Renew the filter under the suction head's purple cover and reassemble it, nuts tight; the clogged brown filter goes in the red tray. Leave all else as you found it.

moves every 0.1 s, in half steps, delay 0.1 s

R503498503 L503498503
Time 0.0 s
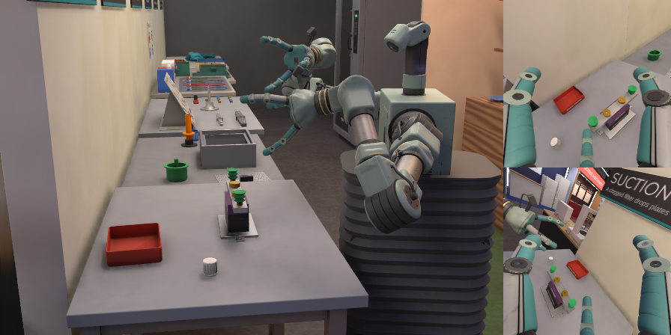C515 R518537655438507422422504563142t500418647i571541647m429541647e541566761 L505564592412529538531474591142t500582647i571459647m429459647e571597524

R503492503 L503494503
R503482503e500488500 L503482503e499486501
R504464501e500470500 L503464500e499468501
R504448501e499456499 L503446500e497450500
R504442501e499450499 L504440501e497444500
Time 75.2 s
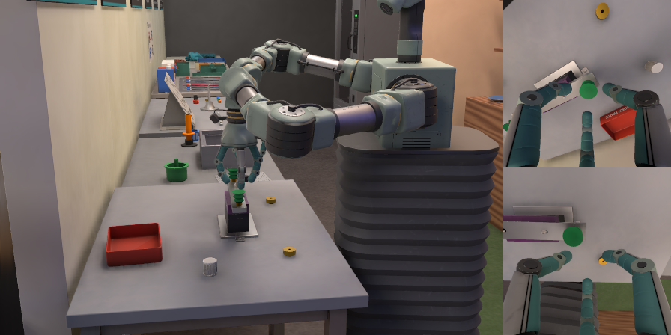C515 R493603651500600498546502589053t500466647i530517647m470517647e520536716 L490603593500600500511500401054t500535647i530483646m470483646e519559531

R476500478501544499500
R478498480503544500500
R478498480503542500500
R479498481501538501500
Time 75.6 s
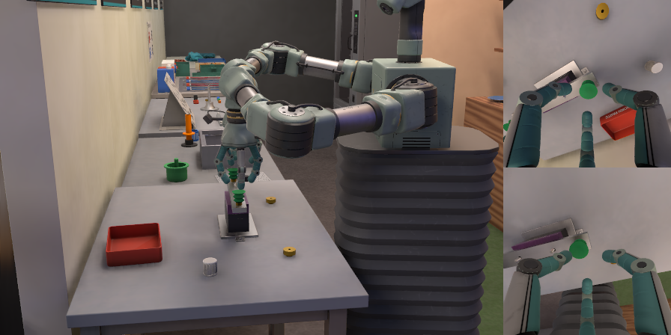C515 R488603647500600500568500573053t500466647i530517647m470517647e518537710 L490603593500600500511500401054t500535647i530483646m470483646e519559531

R484498485500532500500
R490498491500522500500
hold
hold
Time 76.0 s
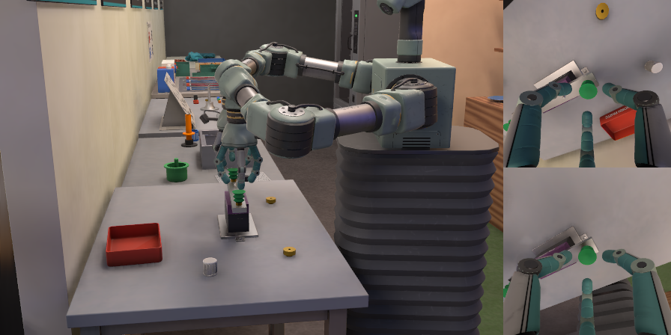C515 R485603644500600500580500560053t500466647i530517647m470517647e517538707 L490603593500600500511500401054t500535647i530483646m470483646e519559531

hold
R503506503500502500500 L500508503500502500500
R504520504 L497520503500504500500
R504544504 L497544503
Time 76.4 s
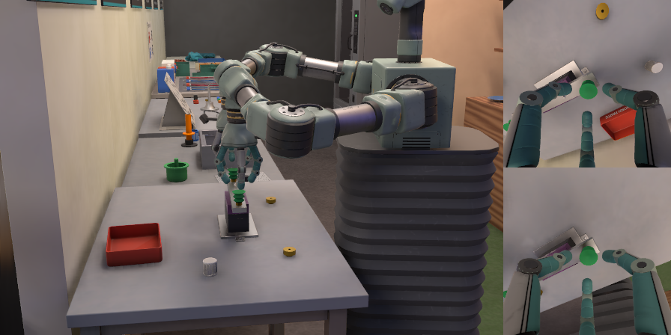C515 R485604644501600500581499559053t500466647i530517647m470518647e517539707 L490604593500600500511500401054t500535647i530483646m470483646e519560531

R503562503499502501500 L499560501
R503566503 L501566501
R503558503t500505500i496498500m504497500 L501558501t500496500i497502500m503502500
R503542503t500506500i495498500m505497500 L503542503500500500500t500495500i496502500m504502500
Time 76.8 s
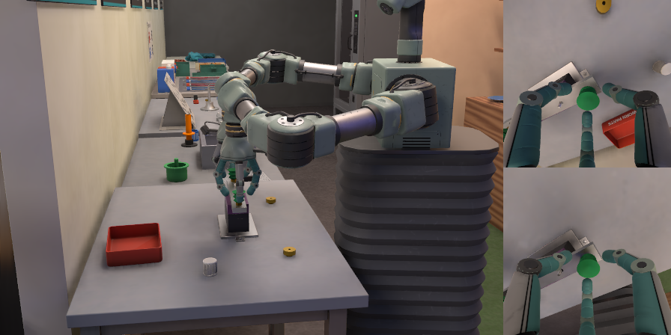C515 R485613644500600500582500558053t500466647i530517647m470518647e516545707 L490613593500600500509500400054t500535647i530483646m470483646e519565531

R504526501t500506500i495498500m505497500 L503528503t500495500i496502500m504502500
R504514501t500506500i495498500m505497500 Lt500495500i496502500m504502500
Rt500501500i495497500m505497500 Lt500495500i496502500m504502500
Rt500502499i499499500m501499500 L503498503t500499500i496502500m504502500
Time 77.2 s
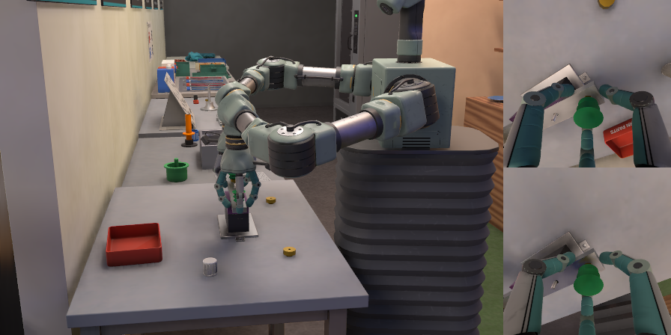C515 R485620644500600500582500558041t500472648i525515647m476514647e516549707 L490620593500600500509500400043t500529647i526485646m474485646e520569531

Rt500507497i494496497m507496497 Lt500501500i501500500m504502500
Rt500513495i487493494m513492494 Lt500496499i496502499m503502499
Rt500516494i483490492m517490492 Lt500490497i490506496m509505496
Rm516490492 Lt500485494i483509493m515508493
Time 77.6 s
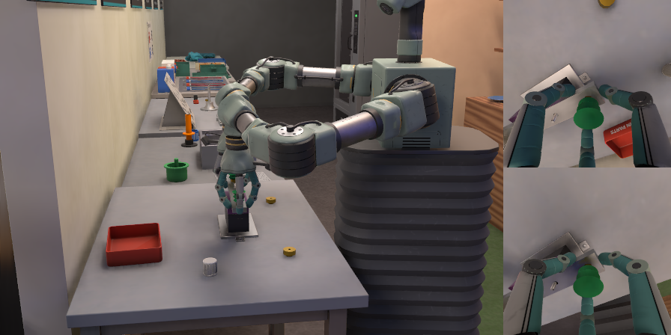C515 R485620645500600500582500558038t500473646i524514646m478514646e516549707 L490620593500600500509500400039t500528647i524486646m477487646e520569531

R504490501 L503492500t500485494i483509493m515508493
R504480501m515489493 L503480503t500487495i486508494m513507494
R504464501 L503464503t500487495i484508493m515508493
R504452501 L503452503
R510438501 L509438502t500487495m515507494
